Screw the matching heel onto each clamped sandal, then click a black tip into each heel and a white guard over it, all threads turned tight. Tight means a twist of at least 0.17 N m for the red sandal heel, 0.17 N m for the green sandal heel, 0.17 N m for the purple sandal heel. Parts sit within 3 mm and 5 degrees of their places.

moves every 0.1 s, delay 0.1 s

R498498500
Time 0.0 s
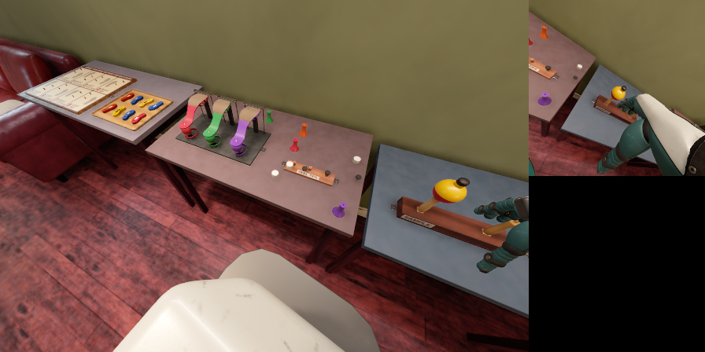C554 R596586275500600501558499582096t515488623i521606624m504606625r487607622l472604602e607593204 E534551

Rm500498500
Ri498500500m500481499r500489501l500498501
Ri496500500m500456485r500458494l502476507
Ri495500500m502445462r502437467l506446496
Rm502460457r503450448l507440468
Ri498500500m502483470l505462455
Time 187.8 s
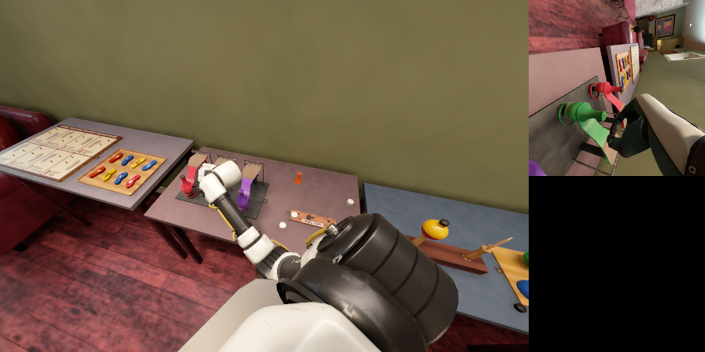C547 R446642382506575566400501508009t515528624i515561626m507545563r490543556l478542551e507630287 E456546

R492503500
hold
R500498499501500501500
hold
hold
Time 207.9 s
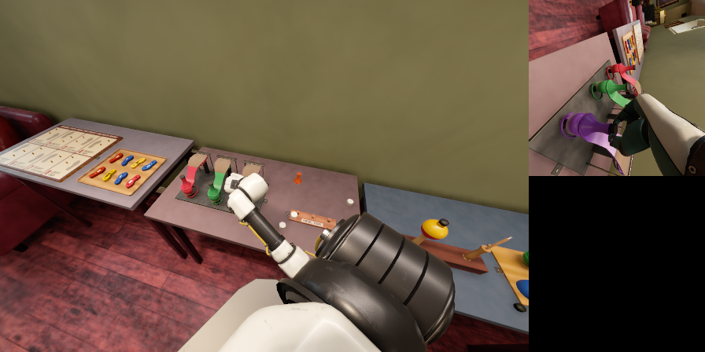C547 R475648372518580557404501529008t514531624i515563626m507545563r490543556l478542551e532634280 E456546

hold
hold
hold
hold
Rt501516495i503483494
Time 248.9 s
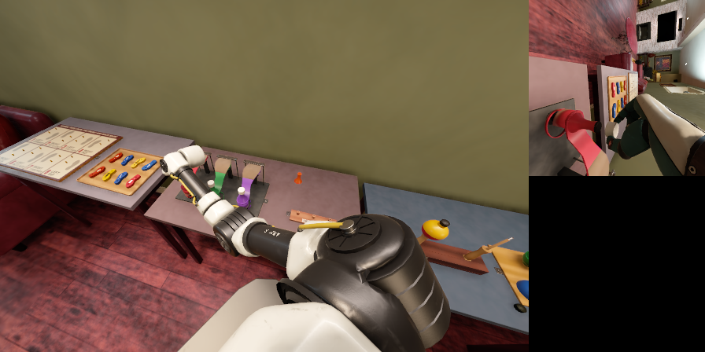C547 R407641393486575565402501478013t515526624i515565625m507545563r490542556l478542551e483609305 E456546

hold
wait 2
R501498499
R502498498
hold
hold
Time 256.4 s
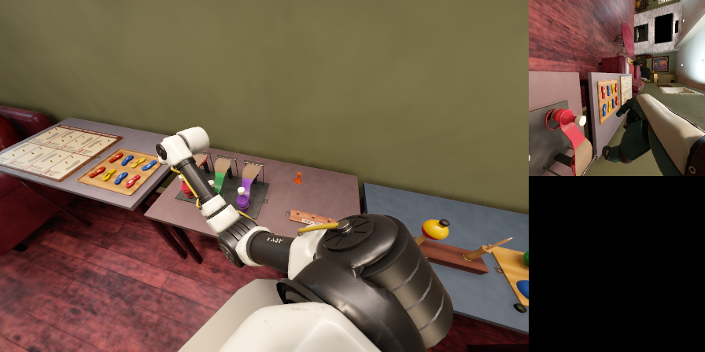C547 R417617383485575565402500478040t515509625i515584625m507544574r490540566l478539560e485614300 E456546

done
